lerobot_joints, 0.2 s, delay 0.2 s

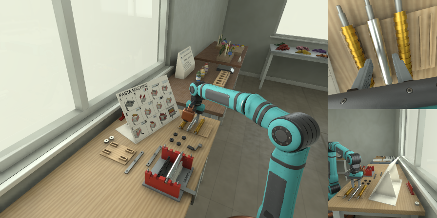R joints 39 7 96 0 76 -127, 577 -422 53, 0 0 -100, -100 3 0, 40. Base. Camera 358 576 740, 34 -78 -53, -90 -43 6
{"j1.pos": 39.2, "j2.pos": 7.2, "j3.pos": 96.4, "j4.pos": -0.1, "j5.pos": 76.2, "j6.pos": -127.2, "grip.pos": 36, "forward.pos": 0.0, "left.pos": 0.0, "turn_left.pos": 0.0}

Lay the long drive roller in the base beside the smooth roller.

{"j1.pos": 39.2, "j2.pos": 7.7, "j3.pos": 98.3, "j4.pos": -0.1, "j5.pos": 73.7, "j6.pos": -127.6, "grip.pos": 34, "forward.pos": 0.0, "left.pos": 0.0, "turn_left.pos": 0.0}
